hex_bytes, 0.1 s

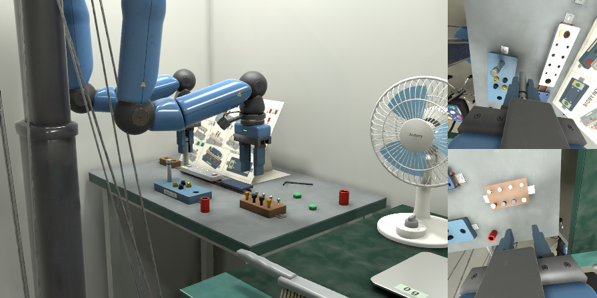R 74 369 1352, 0 100 0, 64 0 -77, 41. L -127 386 1662, 0 100 1, 77 -1 64, 18. Base. Camera 511, 0 23 97, 100 0 0

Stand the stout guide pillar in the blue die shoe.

8008008008008008009116EA7807F0800800800FFB800800800
